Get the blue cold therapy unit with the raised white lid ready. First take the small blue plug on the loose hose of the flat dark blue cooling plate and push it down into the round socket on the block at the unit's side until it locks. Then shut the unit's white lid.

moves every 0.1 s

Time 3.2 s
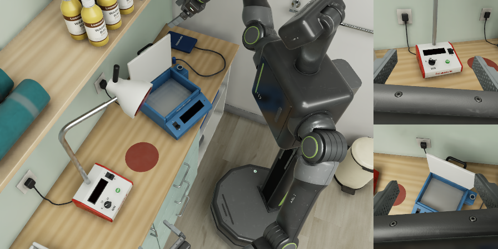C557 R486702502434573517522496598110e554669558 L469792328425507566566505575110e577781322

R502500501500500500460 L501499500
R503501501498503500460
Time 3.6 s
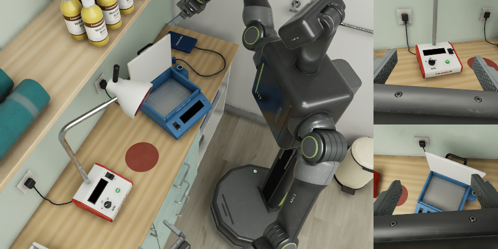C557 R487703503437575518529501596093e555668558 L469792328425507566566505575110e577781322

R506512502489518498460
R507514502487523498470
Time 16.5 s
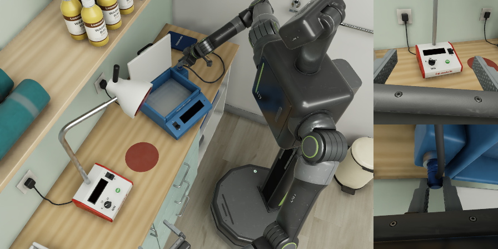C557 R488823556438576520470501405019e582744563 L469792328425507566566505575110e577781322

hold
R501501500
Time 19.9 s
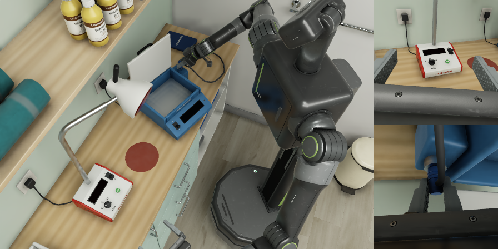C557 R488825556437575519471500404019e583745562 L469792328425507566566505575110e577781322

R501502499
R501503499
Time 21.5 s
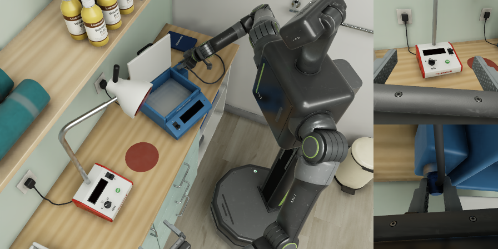C557 R488828556436574520471501404019e584750560 L469792328425507566566505575110e577781322

R502508500
hold
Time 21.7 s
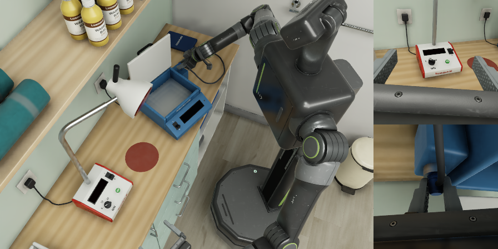C557 R488828556436574521470501404019e584751560 L469792328425507566566505575110e577781322

hold
R502506500
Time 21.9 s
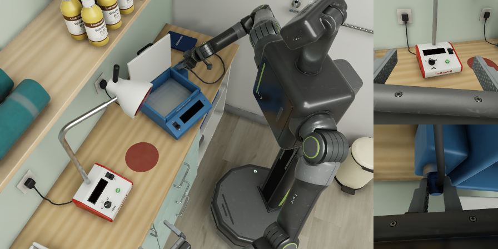C557 R488828556436574521470501404019e584751560 L469792328425507566566505575110e576781322

R502503500
R502501500
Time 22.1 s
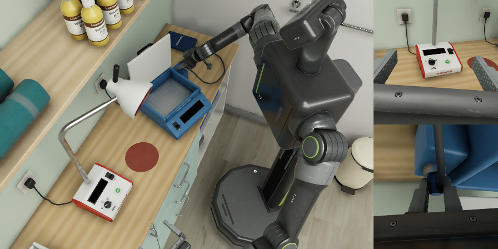C557 R488828556436574520470501404019e584750560 L469792328425507566566505575110e576781322

R502500500
R502498500
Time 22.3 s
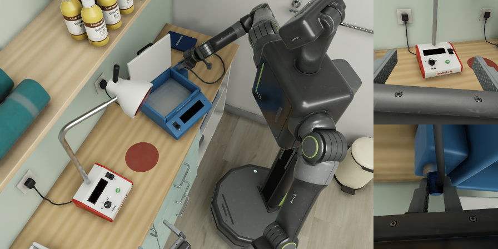C557 R488828556436575520470500404019e584750560 L469792328425507566566505575110e577781322

hold
R502497500
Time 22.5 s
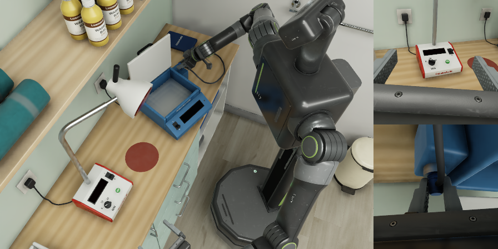C557 R488828556437575520470500404019e584749560 L469792328425507566566505575110e577781322

R502497500500500500500 L502500499
hold
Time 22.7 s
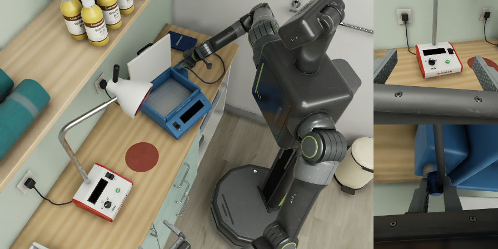C557 R488828556437575519470500404019e584749561 L469792328425507566566505575110e577781322

hold
R502498499500500500500
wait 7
R502498499500500500515
hold
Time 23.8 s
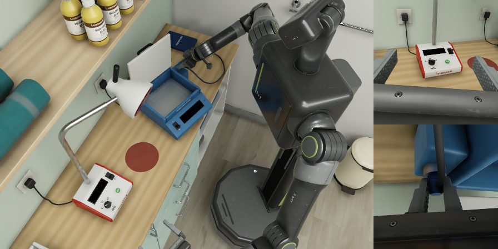C557 R488828556437575519471499404019e584749561 L469792328425507566566505575110e577781322

hold
hold
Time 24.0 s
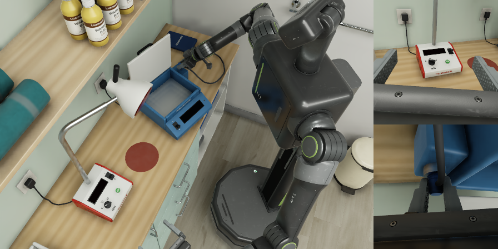C557 R488828556437575519471499404020e584749561 L469792328425507566566505575110e577781322

hold
R501499500
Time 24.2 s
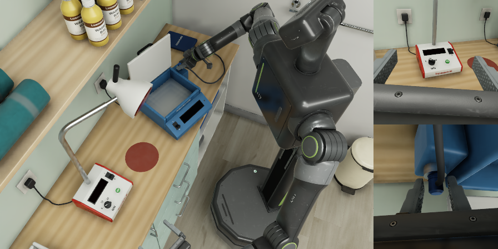C557 R488827556437575519471500404034e584749561 L469792328425507566566505575110e577781322

L501499500
R501494499
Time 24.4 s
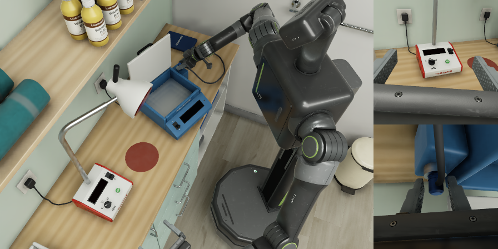C557 R488827556437575519470499404034e584749561 L469792328425507566566505575110e577781322

R503486498501500500500
R504475496
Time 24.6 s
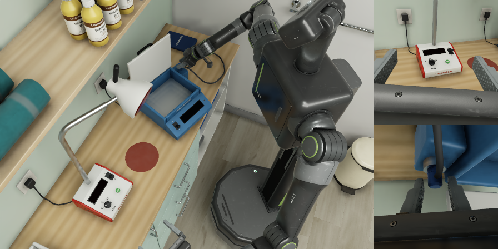C557 R488824556437575520470500404034e583746562 L469792328425507566566505575110e577781322

R503466494500500500466
R497463488
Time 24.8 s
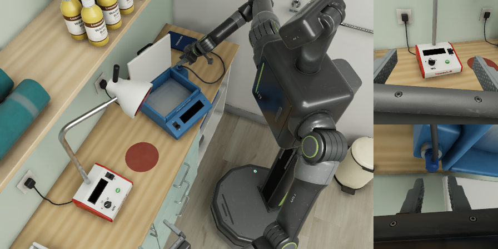C557 R488816554437575520471500404034e581737566 L469791328425507566566505575110e577781322

R487463480500501500500
R479464474
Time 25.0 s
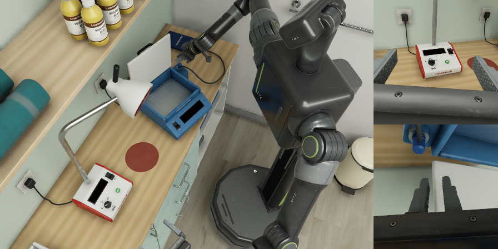C557 R485808549437575520470500405012e575729569 L469792328425507566566505575110e577781322

R475466471500501501500
R474467470500502501500
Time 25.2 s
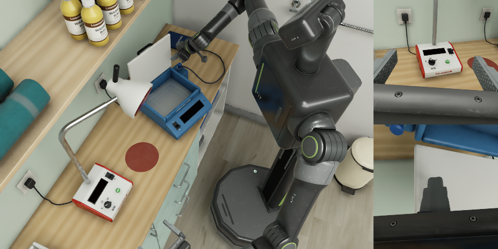C557 R479801542437575521469500405000e569727569 L468792328425507566566505575110e577781322

R474467470500502500500
R474467471
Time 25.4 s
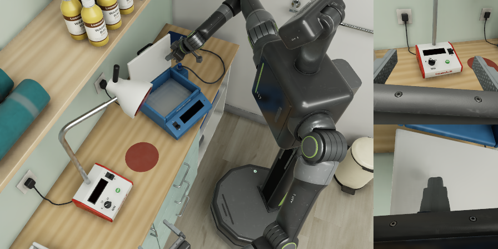C557 R473793536438575522467500405000e563730568 L469792328425507566566505575110e577781322

R474468471500501500500
R474468471500502500500
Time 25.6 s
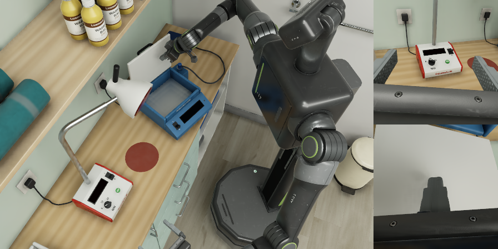C557 R467787529438575522466500406000e557735566 L469792328425507566566505575110e577781322

R474468470
R474468470500501500500
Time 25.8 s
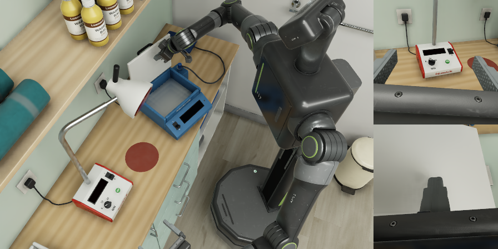C557 R462781525438575523466500406000e550744562 L469792328425507566566505575110e577781322

R474467470500502500500
R473468473
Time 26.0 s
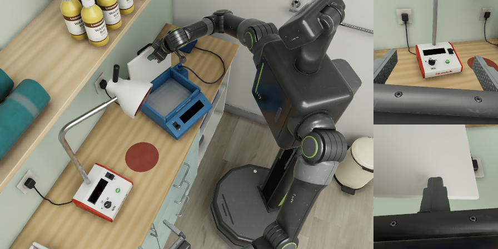C557 R455772516439576523464500407000e540752555 L469792328425507566566505575110e577781322

R471470477501502501500
R470476487
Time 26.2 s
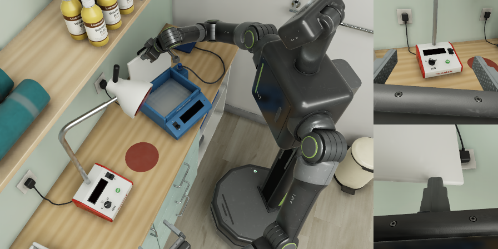C557 R448767511439575525463500407000e529758546 L469792328425507566566505575110e577781322

R470483499500501500500
R471492511
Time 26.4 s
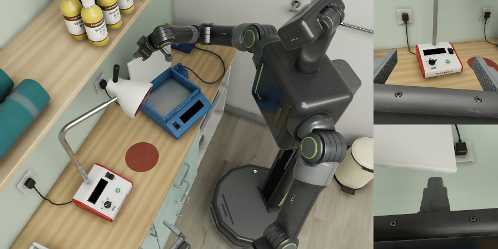C557 R441764512440576525463501407000e523759541 L469792328425507566566505575110e577781322

R472498517
R479506516
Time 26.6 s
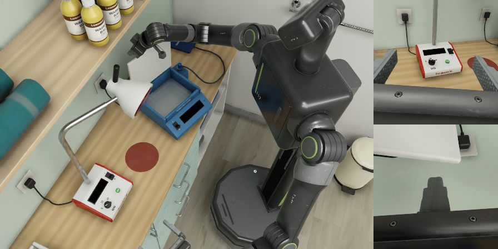C557 R434764516440576525463501407000e520757540 L469792328425507566566505575110e577781322

R488516510
R495519504
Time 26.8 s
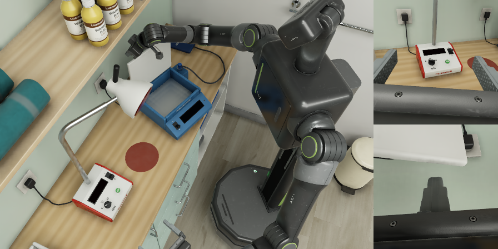C557 R432769517440576525463501407000e520758539 L469792328425507566566505575110e577781322

R500517501
R502511500
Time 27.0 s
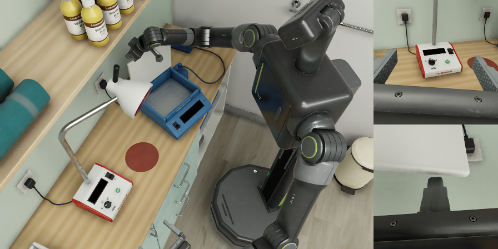C557 R432772518440576525463501407000e522761539 L469792328425507566566505575110e577781322

hold
hold
R502499499
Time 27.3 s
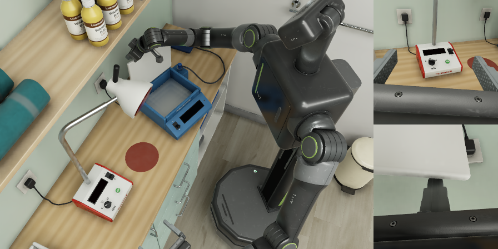C557 R432773517439576525463501407000e522762538 L469792328425507566566505575110e577781322

R506501495
R511502490499499501500
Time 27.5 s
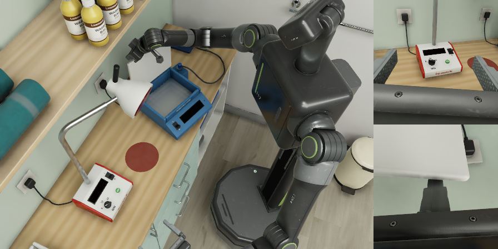C557 R433773517439576525463500407000e523762538 L469792328425507566566505575110e577781322

R517504485499498500500
R522507481500498499500
